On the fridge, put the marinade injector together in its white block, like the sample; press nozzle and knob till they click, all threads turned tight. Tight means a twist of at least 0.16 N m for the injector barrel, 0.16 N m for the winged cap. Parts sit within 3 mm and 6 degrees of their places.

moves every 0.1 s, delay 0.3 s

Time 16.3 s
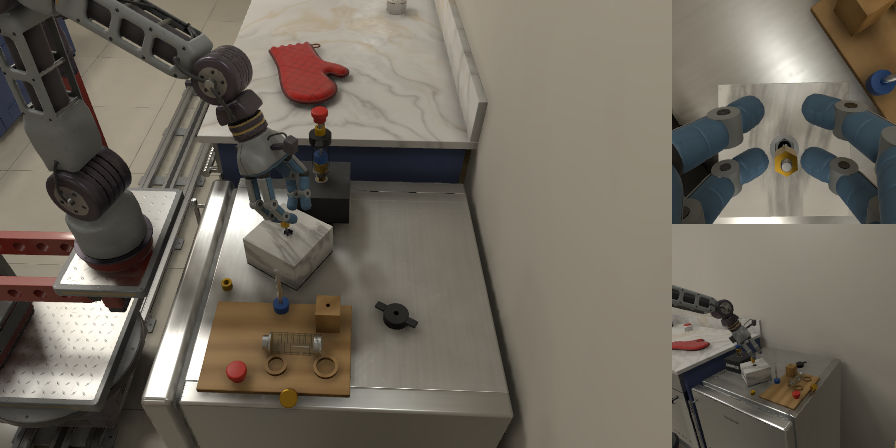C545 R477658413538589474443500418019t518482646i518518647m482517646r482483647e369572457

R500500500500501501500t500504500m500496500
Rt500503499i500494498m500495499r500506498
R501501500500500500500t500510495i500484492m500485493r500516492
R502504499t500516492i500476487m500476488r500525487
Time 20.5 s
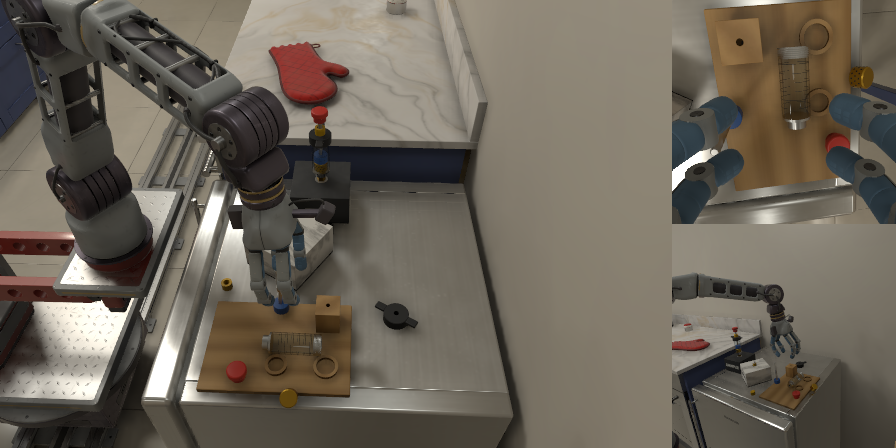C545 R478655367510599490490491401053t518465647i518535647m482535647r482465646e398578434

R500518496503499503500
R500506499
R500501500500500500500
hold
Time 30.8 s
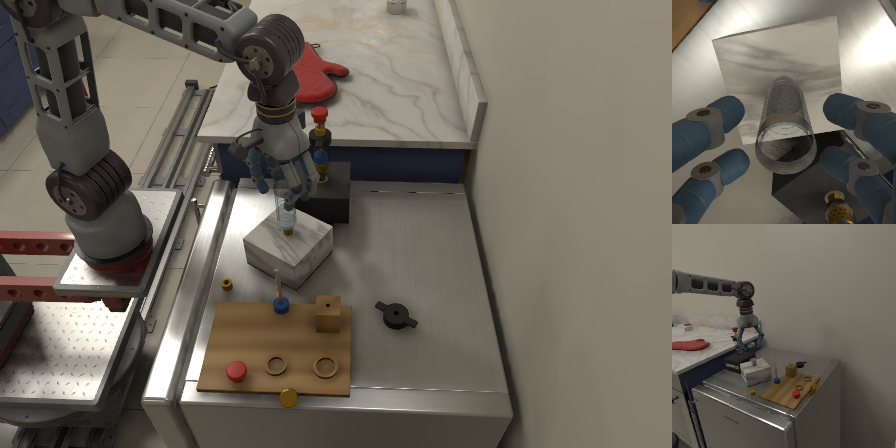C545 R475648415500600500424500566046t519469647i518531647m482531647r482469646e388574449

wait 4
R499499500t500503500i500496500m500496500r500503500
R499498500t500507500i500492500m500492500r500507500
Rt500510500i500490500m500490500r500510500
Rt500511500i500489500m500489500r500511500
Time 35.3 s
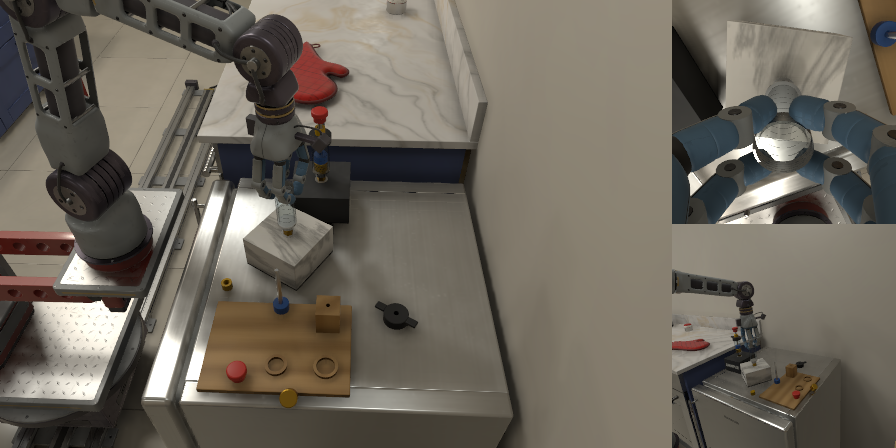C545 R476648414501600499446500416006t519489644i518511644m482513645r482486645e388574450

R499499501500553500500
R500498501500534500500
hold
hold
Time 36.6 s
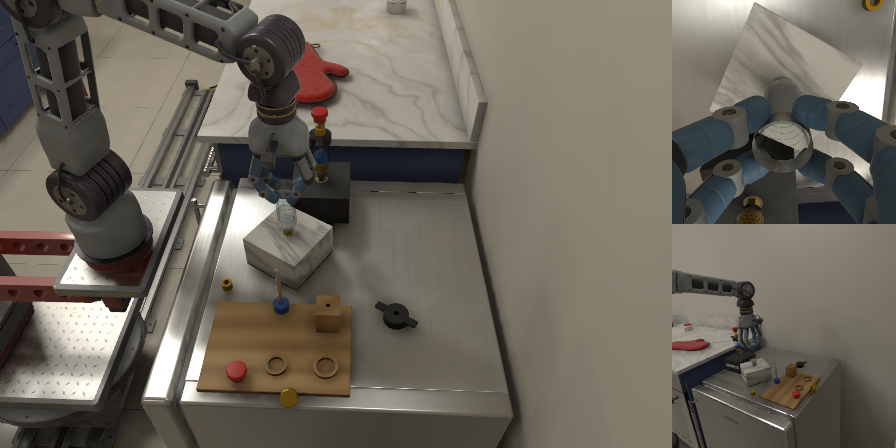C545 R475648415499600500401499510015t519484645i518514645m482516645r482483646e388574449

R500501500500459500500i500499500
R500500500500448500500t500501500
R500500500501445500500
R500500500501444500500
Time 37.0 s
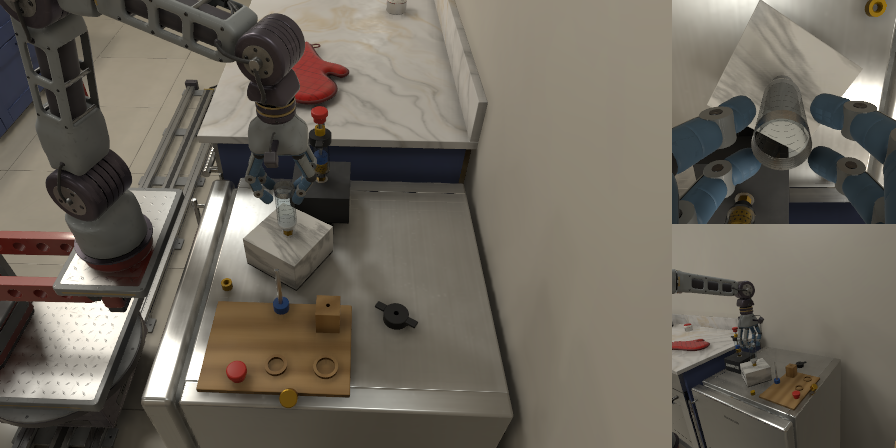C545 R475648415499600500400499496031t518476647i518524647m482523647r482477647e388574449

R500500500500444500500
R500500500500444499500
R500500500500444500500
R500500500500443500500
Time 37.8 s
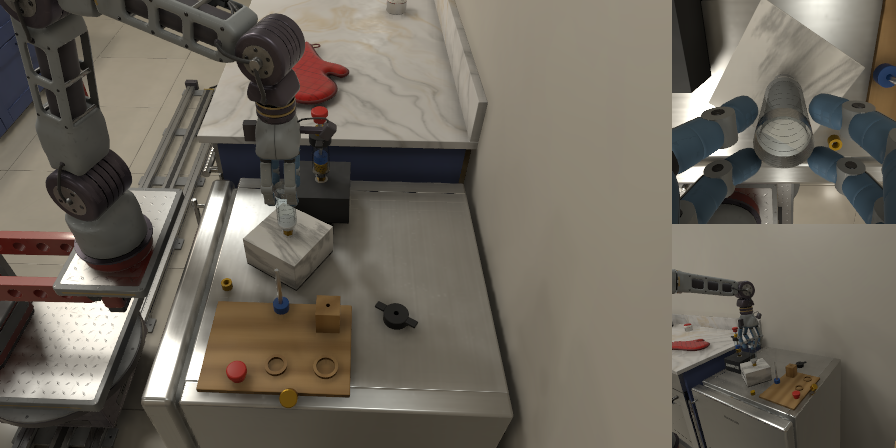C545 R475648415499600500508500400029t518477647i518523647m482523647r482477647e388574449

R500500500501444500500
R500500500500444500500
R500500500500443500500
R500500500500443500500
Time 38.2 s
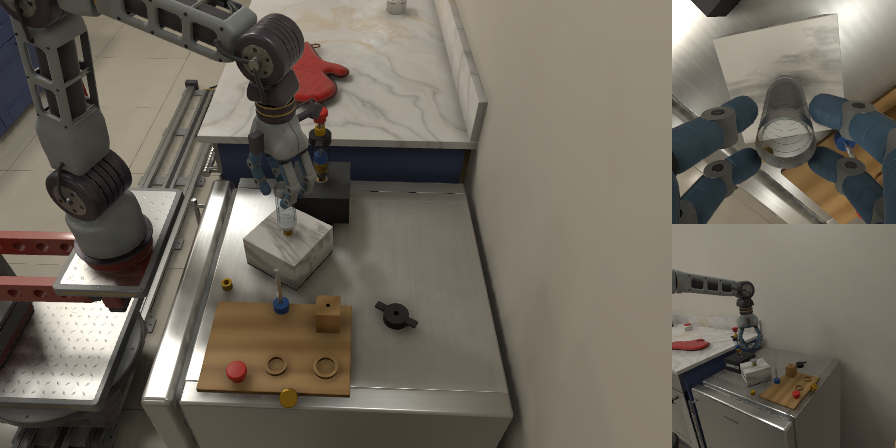C545 R475648415500600500578500438029t518477647i518523647m482523647r482477647e388574449

R500500500500444500500
R500500500500444500500
R500500500500444500500
R500500500500444500500
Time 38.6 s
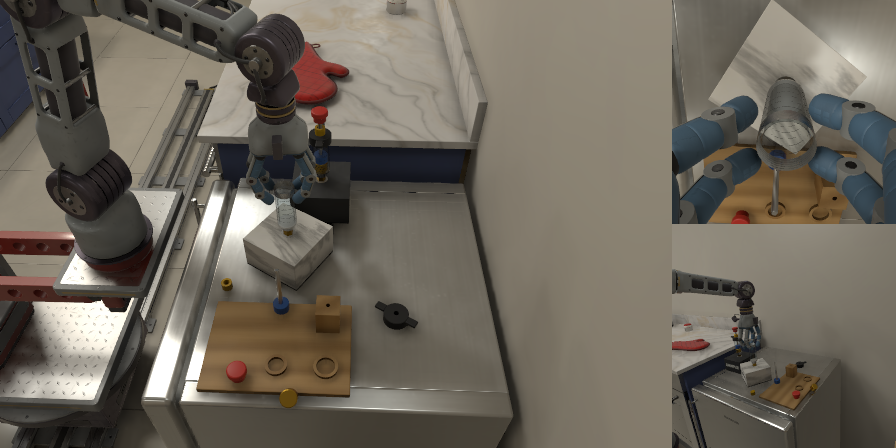C545 R475648415500600500599500515029t518477647i518523647m482523647r482477647e388574449

R500500500500444500500
R500500500500443500500
R500500500500443500500
R500500500500444500500
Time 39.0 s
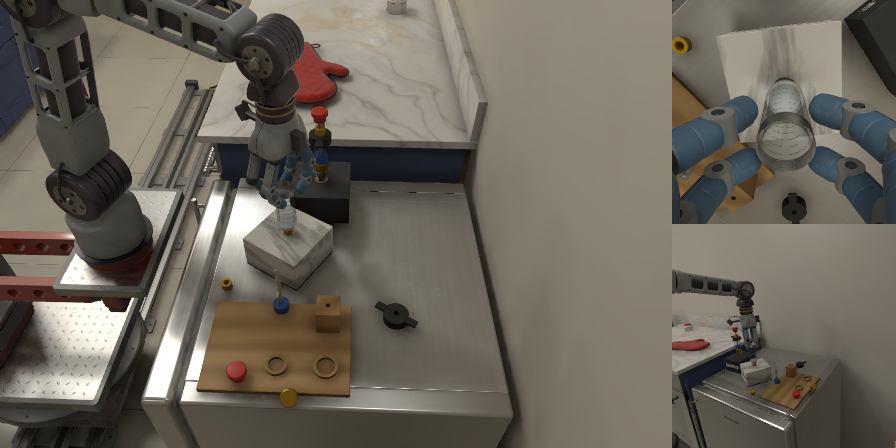C545 R475648415500600500556500583029t518477647i518523647m482523647r482477647e388574449

R500500500500444500500
R500500500500444500500
R500500500500448500500
R500500500500466500500
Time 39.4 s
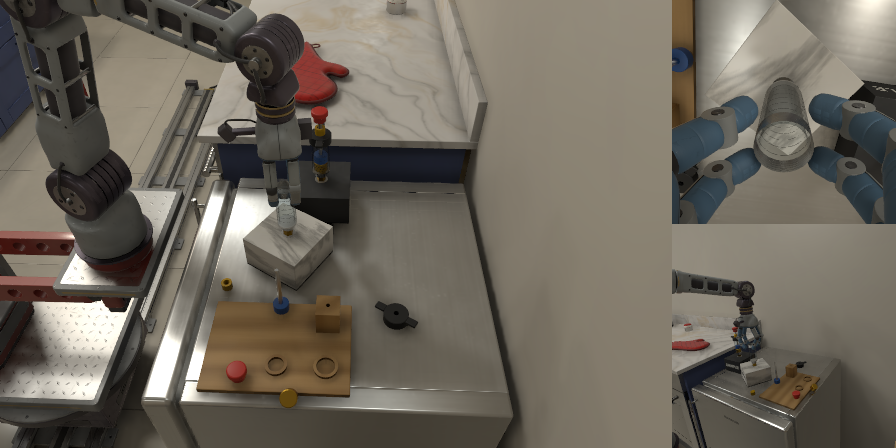C545 R475648415500600500478500597029t518477647i518523647m482523647r482477647e388574449

hold
hold
hold
Rt500505500i500496500m500496500r500504500
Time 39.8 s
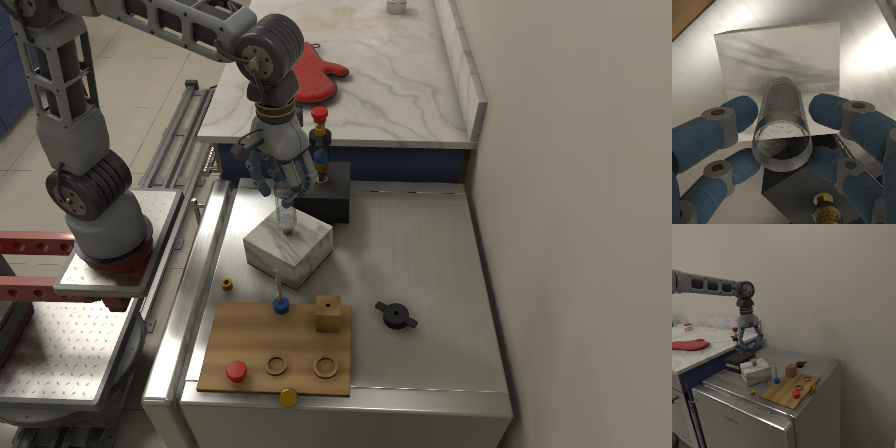C545 R475648415500600500420500561029t518477647i518523647m482523647r482477647e388574449

Rt500506500i500495500m500494500r500505500
Rt500506500i500494500r500505500
Rt500504500i500494500m500495500r500505500
Rt500506498i500492498m500492498r500508498
Rt500515493i500481491m500480491r500520491
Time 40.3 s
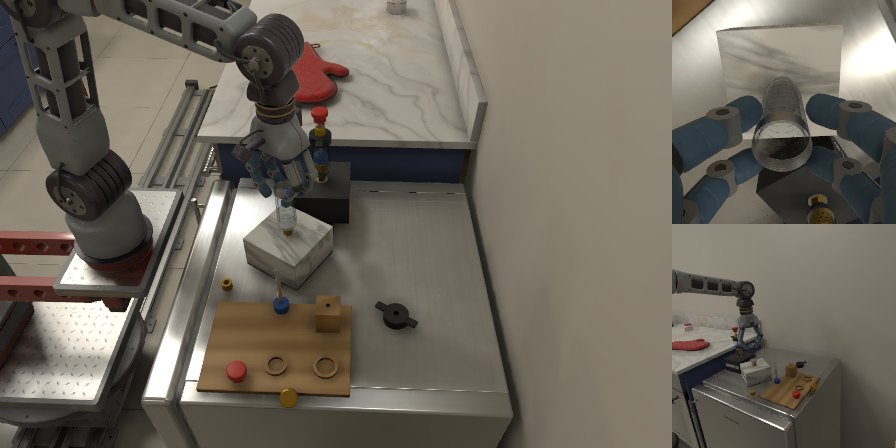C545 R475648415500600500420500559023t518481647i518520647m482520647r482480647e388574449

R500500500500512500500t500518491i500478488m500476488r500524488
R500500500500534500500t500512494i500484492m500482491r500518491
R500499500500550500500t500508497i500491496m500488495r500512495
R500499500500556500500t500507497
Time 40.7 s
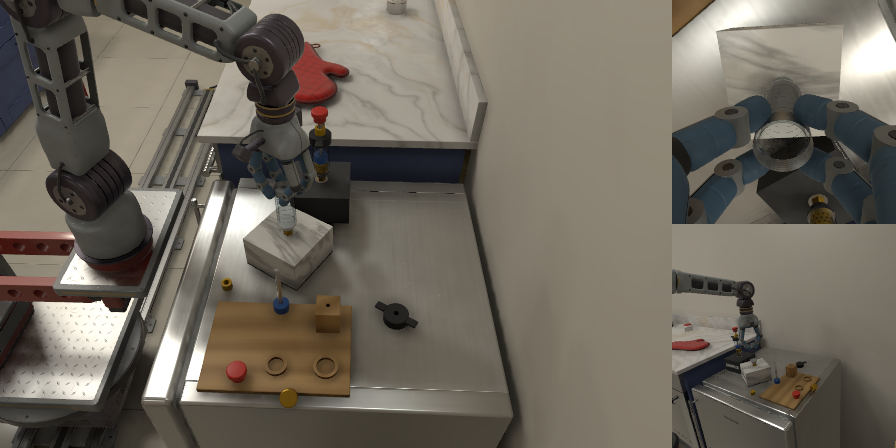C545 R475648415500600500420500559010t518486646i518512645m482515646r482485646e388574449

R500499500500556500500t499508497i500489496m500487495r500513495
R500499500500556500500t499510496i500487495m500484494r500515494
R499499500500557500500t499511495i500485493m500482492r500517493
R499499500500557500500t500512495i500484493
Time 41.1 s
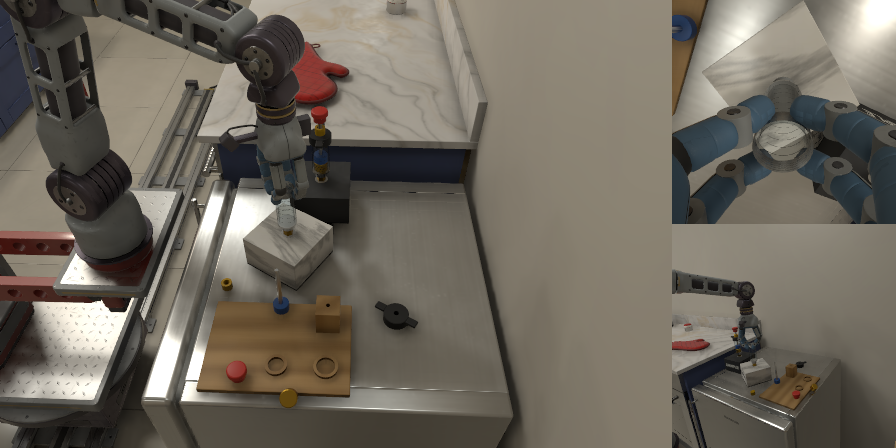C545 R475648415500600500470500595008t519487645i518512645m482514645r482486645e388574449

R499499500500556500500t500511495i500486493m500483492r500516493
R499499500500556500500t500510496i500487494m500484493r500515494
R499499500500557500500t499508496i500488494m500485493r500514494
R499499500500557500500t499507497i500489495m500486494r500513495
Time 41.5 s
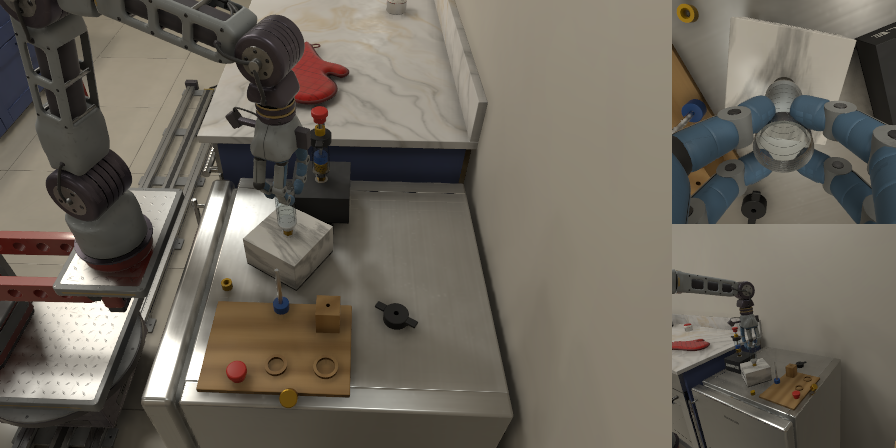C545 R475648415500600500549500587008t519488645i518512645m482514646r482486645e388574449

R499499500500556500500m500487494r500512495
R499499500500556500500
R499499500500557500500m500486494
R499499500500557500500m500485494
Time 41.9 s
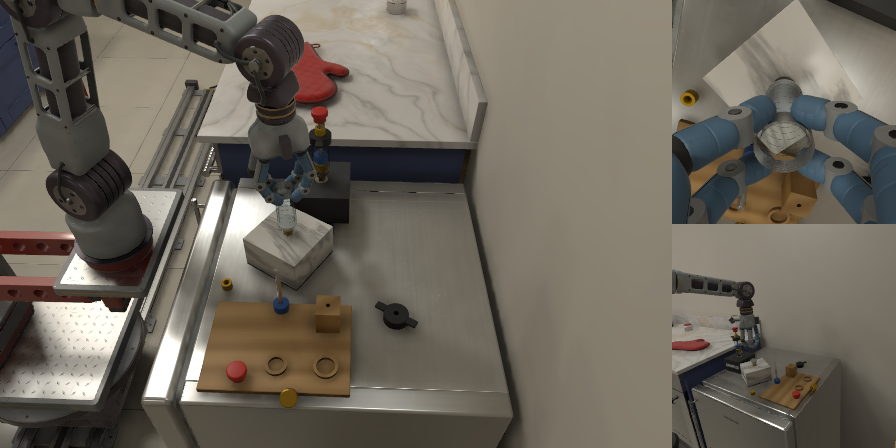C545 R475648415500600500597500523008t519488645i518512645m482514646r482486645e388574449

R499499500500556500500
R499499500500556500500
R499499500500557500500
R499499500500557500500
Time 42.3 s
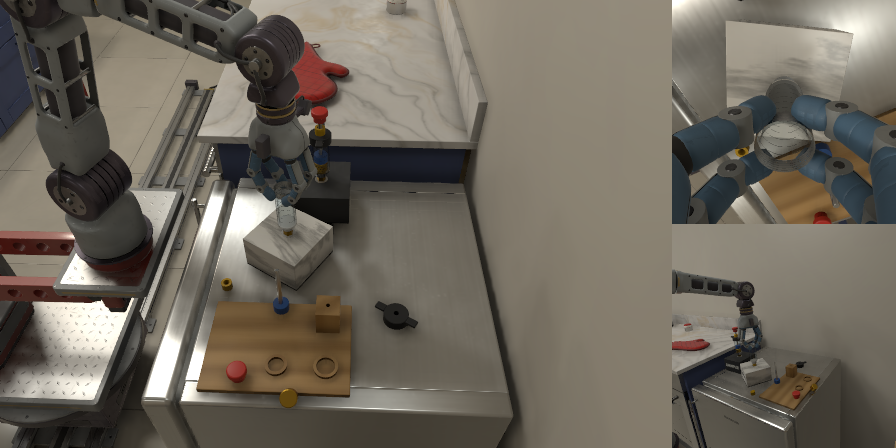C545 R475648415500600500583500444008t519488645i518512645m482515646r482486645e388574449

R499499500500556500500
R499499500500556500500
R499499500500557500500
R499499500500557500500
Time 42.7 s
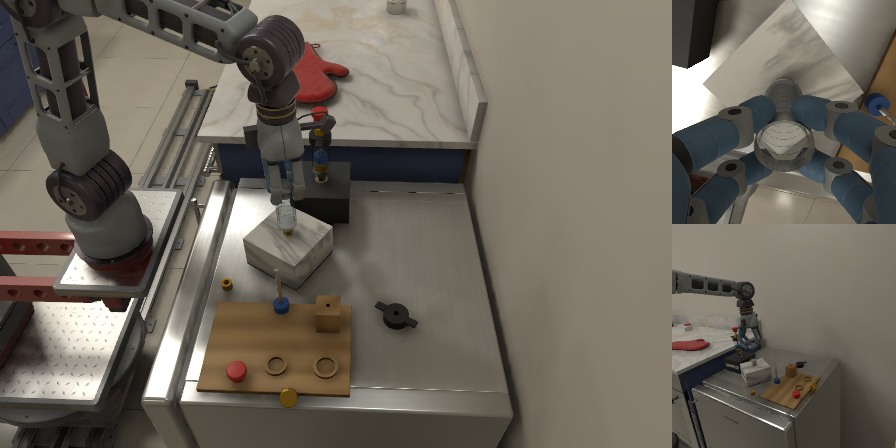C545 R476648415500600500515500401008t519488645i518512645m482514646r482486645e388574449

R499499500500556500500
R499499500500556500500
R499499501500557500500
R499499501500557500500
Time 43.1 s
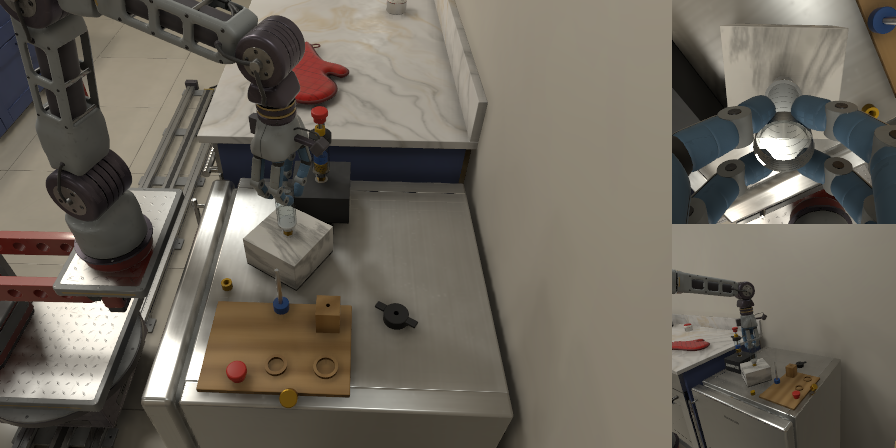C545 R476648415500600500438500422008t519488645i518512645m482514646r482486645e388574449

R499499500500544500500
R500499500500522500500
hold
Rt500507497i500491496m500488495r500511496
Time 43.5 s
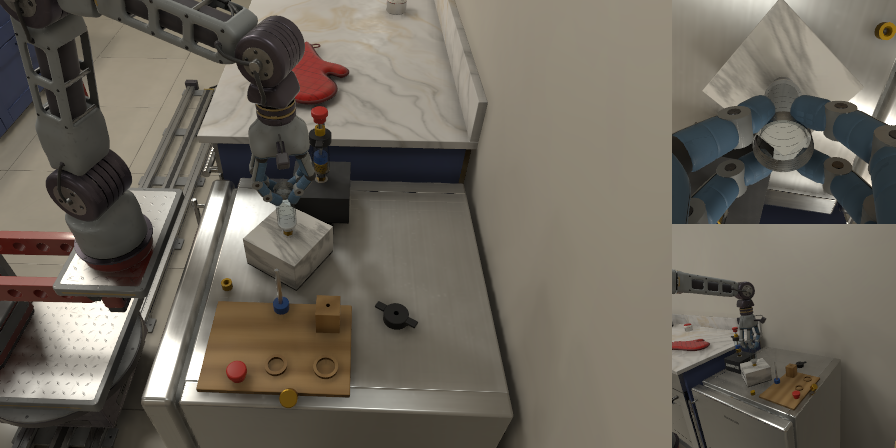C545 R475648415500600500400500492008t519488646i518512645m482514645r482486645e388574449

Rt500505498i500493497m500491497r500508497
hold
Rt499505498
R499498501
hold
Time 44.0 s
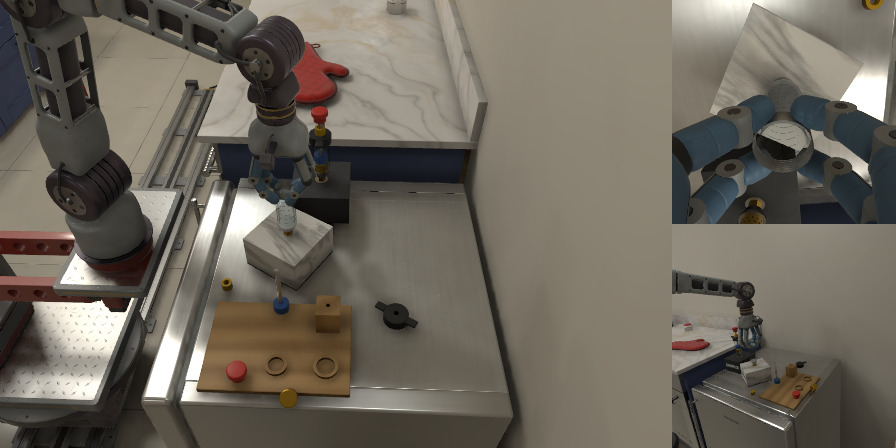C545 R475648415500600500401500511009t519487646i518512645m482514646r482485645e388574449

Rm500490496r500510496
R500498500t500508496i500491496m500489495r500512495
Rt500509496i500489495m500487494r500513494
Rt500507497i500491497m500489496r500511496
Rt500502500i500497499m500497499r500503499
R500498501500499500500t500499500i500501500m500501500r500499500
Rt500499500r500499500
Rt499499500i500501500m500501500r500499500
R500499500500499500500t499499500
R500499500500495500500t499497500i500503500m500503500r500497500
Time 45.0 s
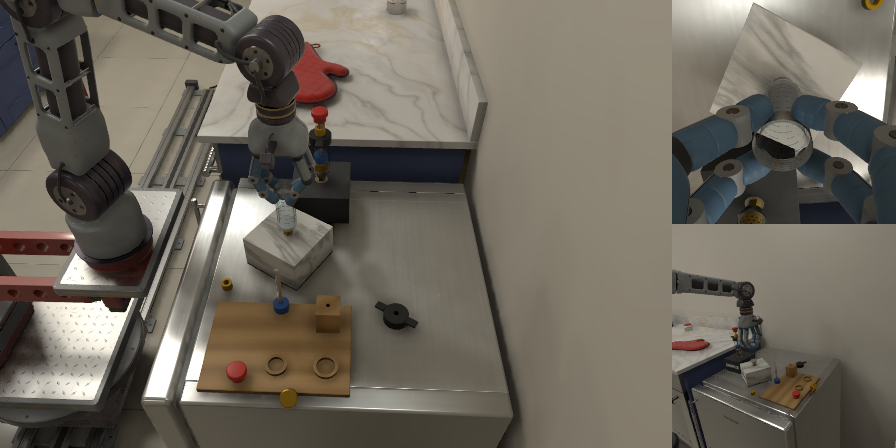C545 R475648415500600500401500511011t519486646i518513645m482515646r482484646e388574449

R500499500500478500500t500493500i500507500m500506500r500494500
R500499500500460500500t500492500i500509501m500506500r500493500
R500500500500449500500i500506501r500496500
R499500500500445500500t500499500r500500501
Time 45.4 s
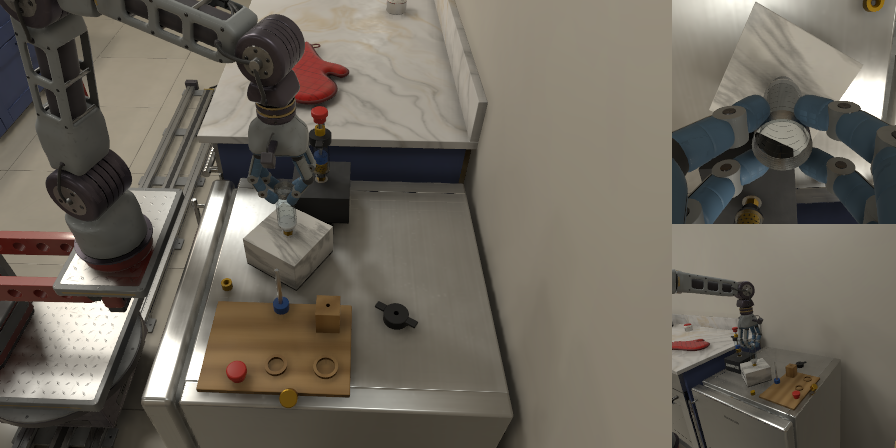C545 R475648415500600500400500508014t519484646i518515645m482517646r482482646e388574449

R499500500500444500500
R500500500500444500500r500501500
R500501500500445500500
R500500500500445500500
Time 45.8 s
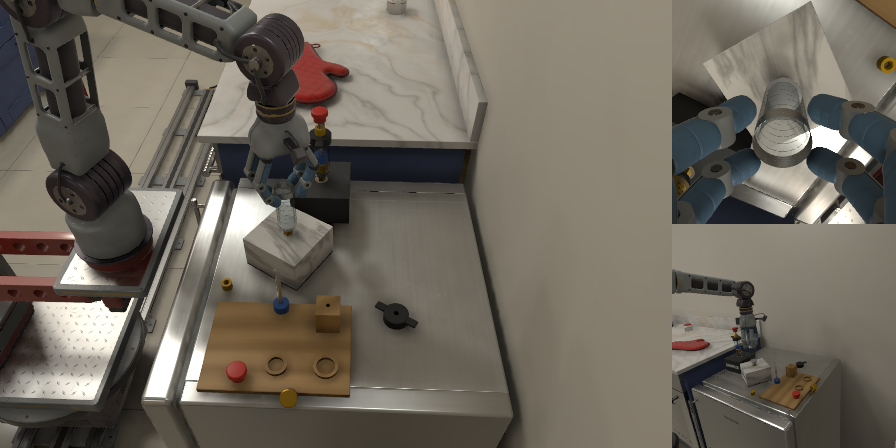C545 R475648415500600500418500443029t519477646i518522646m482522646r482477646e388574449

R500500500500444500500
R500500500500444500500
R500500500500445500500
R500500500500445500500
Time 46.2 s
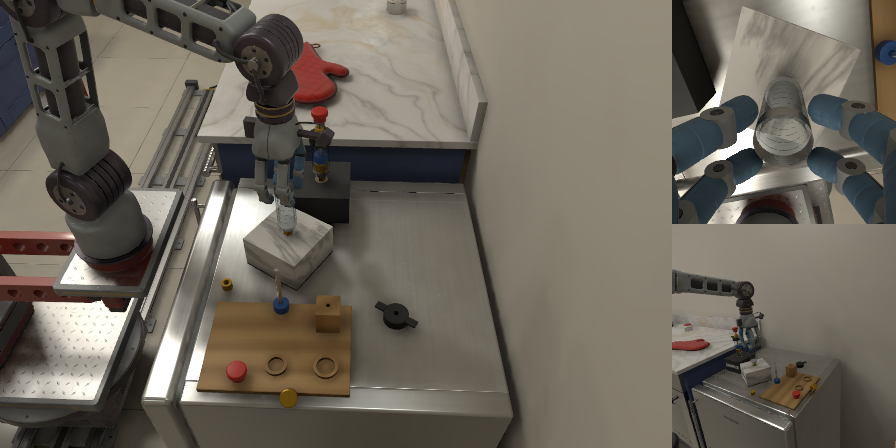C545 R475648415500600500484500401028t519478646i518522646m482522646r482478646e388574450

R500500500500444500500
R500500500500444500500
R500500500500444500500
R500500500500444500500
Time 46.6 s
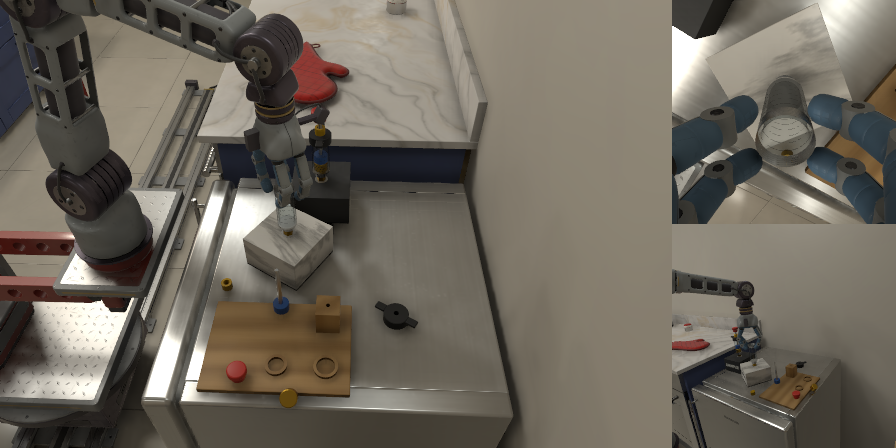C545 R475648415500600500561500421028t519478646i518522646m482522646r482478646e388574449

R500500500499445500500
R500500500499445500500
R500500500500444501500
R500500500500444501500
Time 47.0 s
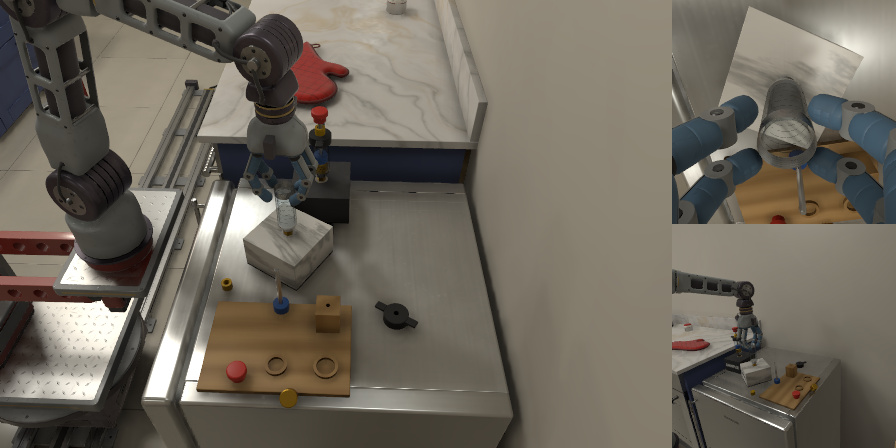C545 R475648415500600500600500490028t519478646i518522646m482522646r482478646e388574449

R500500500500444500500
R500500500500444500500
R500500500500445500500
R500500500500445500500
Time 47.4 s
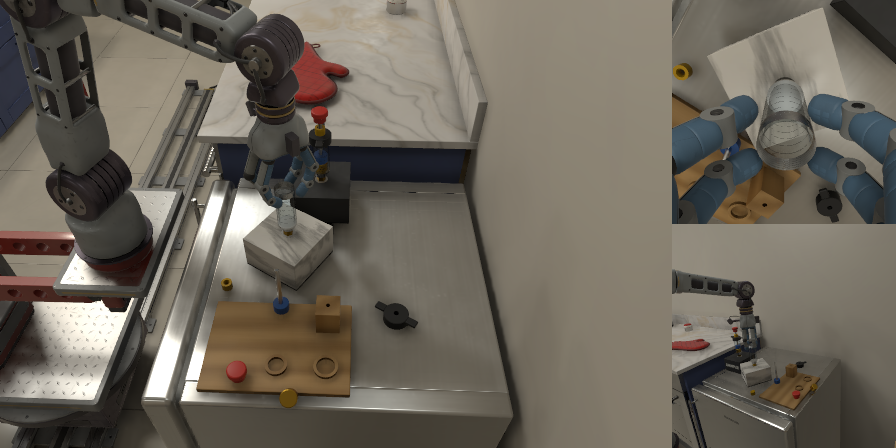C545 R475648415500600500575500566028t519478646i518522646m482522646r482478646e388574449

R500500500500444500500
R500500500500448500500
R500500500500467500500
hold
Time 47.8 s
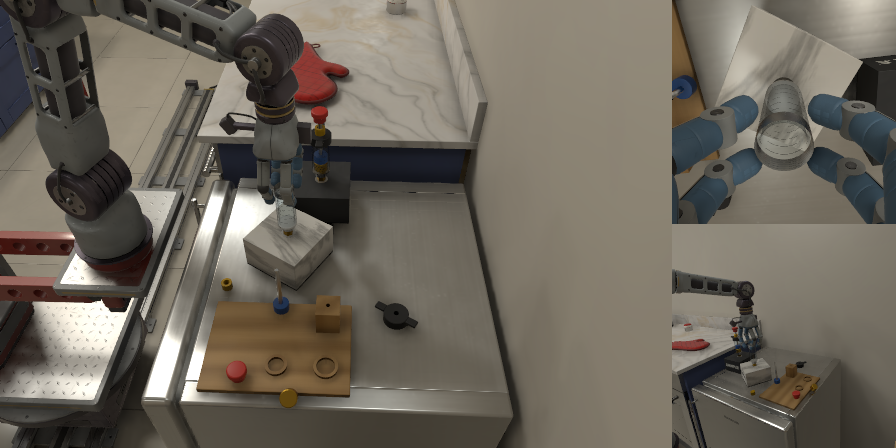C545 R475648415500600500504500600028t519478646i518522646m482522646r482478646e388574449

R500500500500498500500
hold
hold
hold
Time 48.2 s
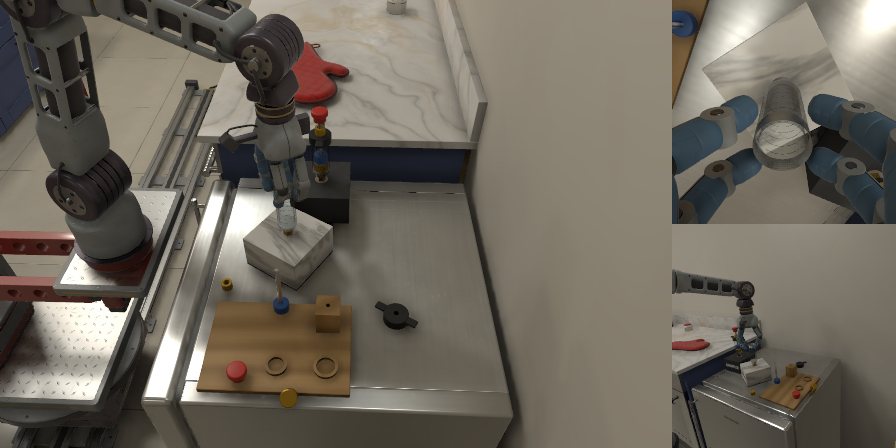C545 R475648415500600500456500590028t519478646i518522646m482522646r482478646e388574449

hold
R500501500
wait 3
Rt500503500i500497500m500497500r500503500
Rt500504500i500496500m500496500r500504500
Rt500504500i500496500r500504500
Rt500504500i500496500m500496500r500504500
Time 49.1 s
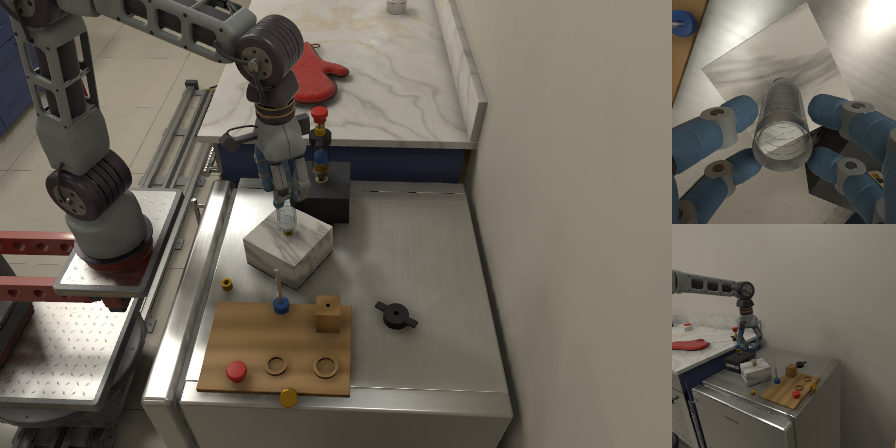C545 R475648415500600500456500590028t519478646i518522646m482522646r482478646e388574449

Rt500504500i500496500m500496500r500504500
Rt500501500i500499500m500499500r500501500
Rt500506497i500489496m500489496r500512495
Rt500514493i500479490m500478490r500523489
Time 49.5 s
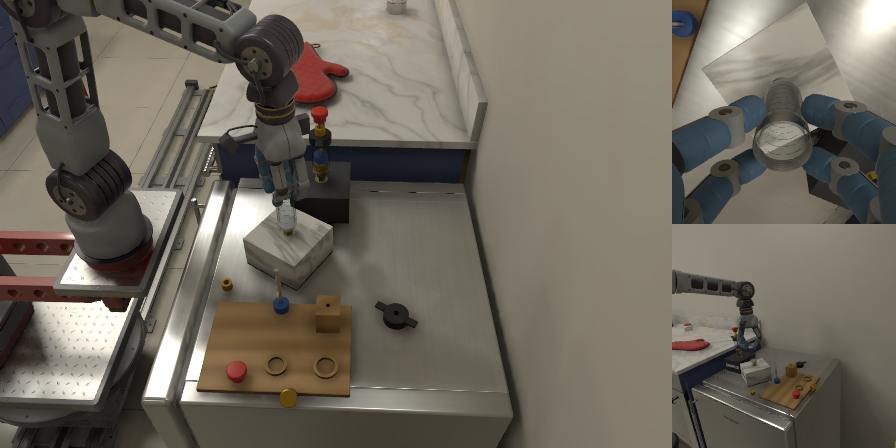C545 R475648415500600500456500590018t519483646i518517646m482518646r482482647e388574449

R500500500500512500500t500509496i500487494m500485494r500516493
R500499500500533500500t499510496i500485493m500483492r500519492
R500499500500548500500t499511495i500483492m500479490r500523490
R500499500500554500500t499512494i500481490m500478489r500525488
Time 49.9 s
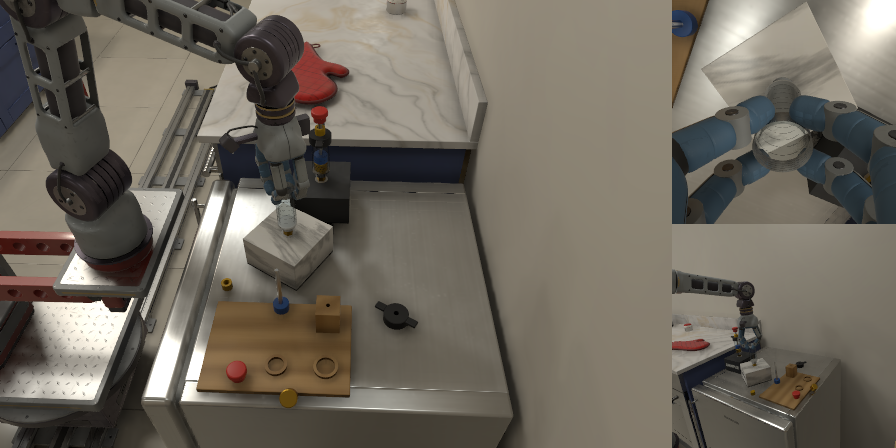C545 R475648415500600500457500590006t519488644i518511644m482514645r482484645e388574449

R500499500500555500500i500482491r500524489
R500499500500555500500
R500499499500554500500t499510496i500483492m500480491r500522490
R500499499500554500500t499511495i500482491m500478490r500523489
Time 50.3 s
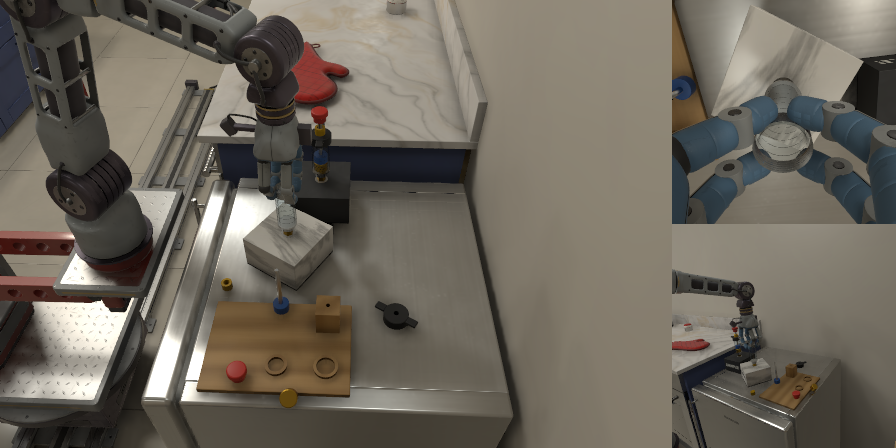C545 R475648415500600500525500597005t519489644i518510644m482514645r482485645e388574449

R499499499500555500500t499513494i500479489m500475488r500526487
R499499499500555500500t500514492i500477487m500473485r500528485
R499499499500555500500
R499499499500555500500t499513493i500478488m500474486r500526486
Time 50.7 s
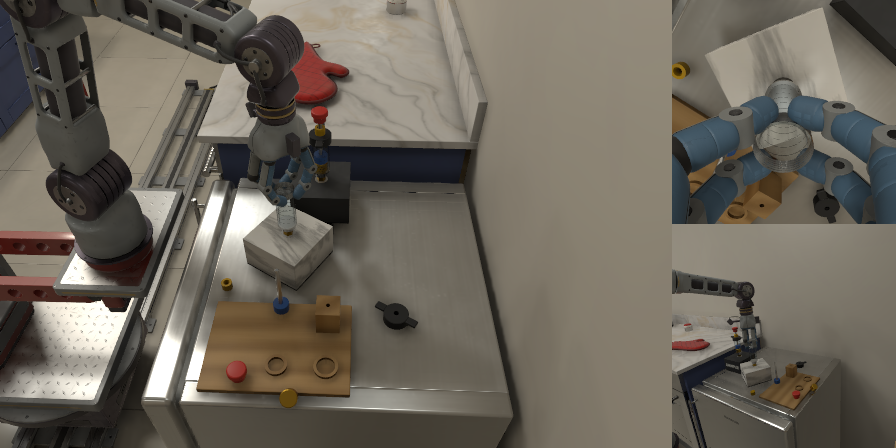C545 R475648415500600500586500550005t519490644i518510644m482514645r482485645e388574449

R499499499500555500500t499512494m500475487r500526487
R499499500500554500500m500474487r500527486
R498499500500554500500
R498499500500555500500
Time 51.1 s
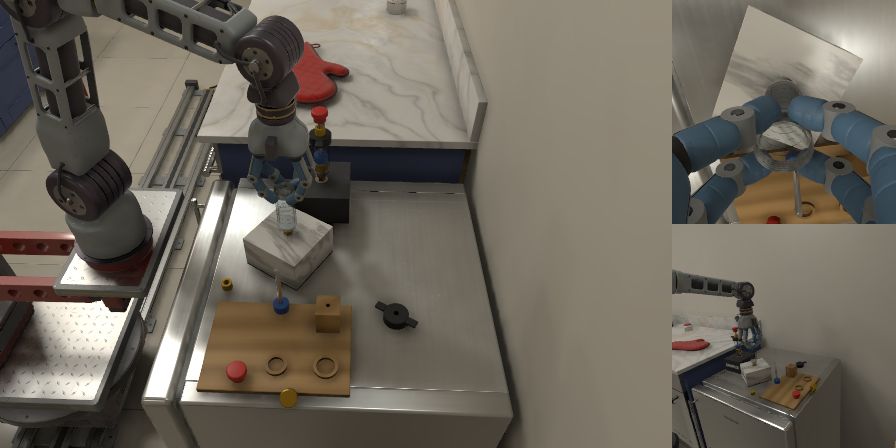C545 R476649415501600500596499473003t519491643i518510644m482514645r482486645e388574449

R498499499500555500500m500475487r500526487
R498499500500555500500t499511495i500479489
R498499500500548500500m500476488
R498499500500535500500r500525487
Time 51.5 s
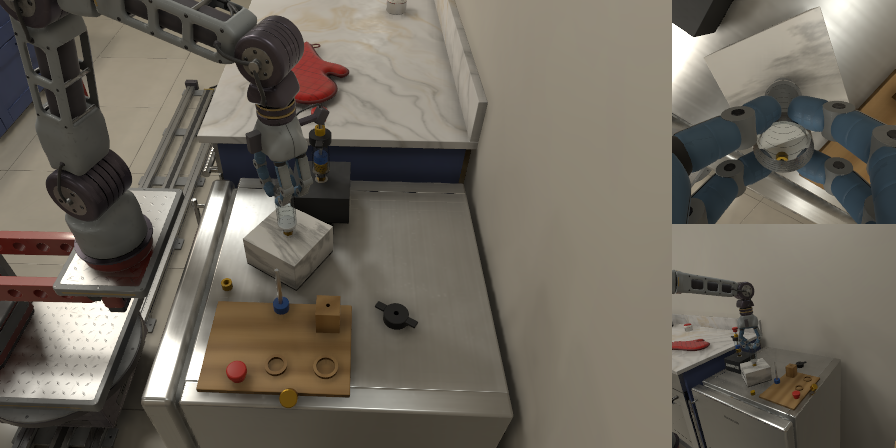C545 R476649415501600499548499412003t519491643i518510644m482514645r482486645e388574450

R498499500500525501500t499510495i500480490m500477489r500524488
R498499500500522501500
R498499500500522500500t499509495i500482490m500478489r500523489
R498499500500522500500i500482491m500479490
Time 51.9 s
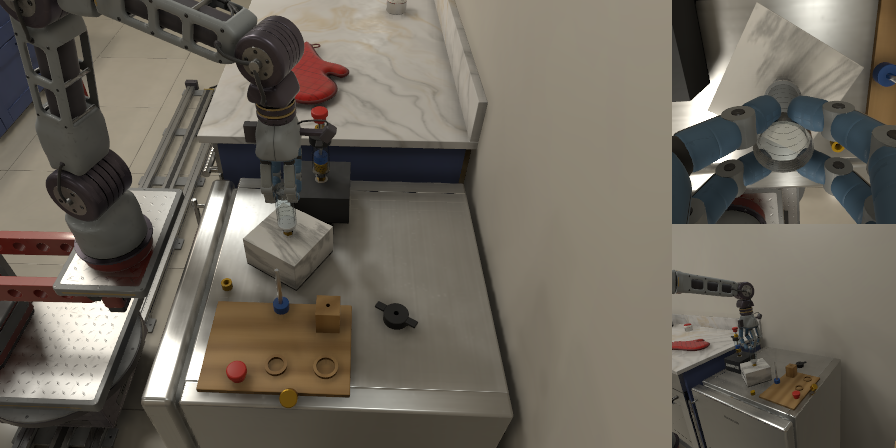C545 R476649415501600499488499401003t519491644i518510644m482514645r482485645e388574450

R499499501501521500500
R499499501501521500500
R499499501500522500500
R498499501500522500500
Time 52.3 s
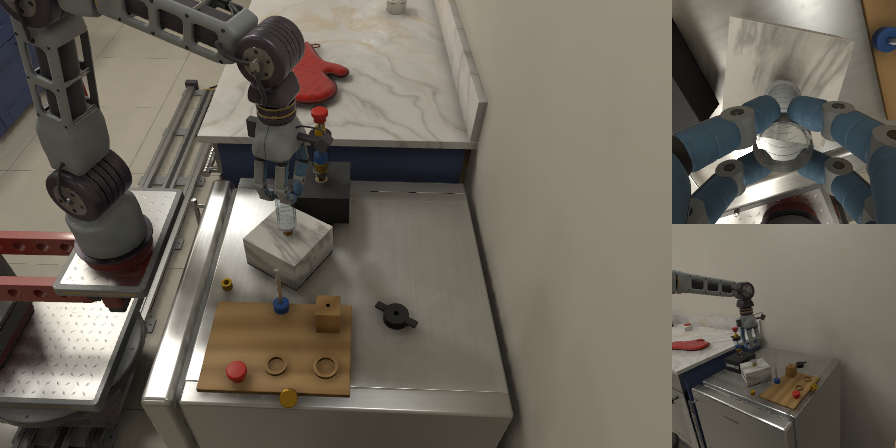C545 R476649414500600499457499409003t519491643i518510644m482514645r482485645e388574449

R498499501500519500500t499510495m500478489
R500500500500495500500
hold
hold
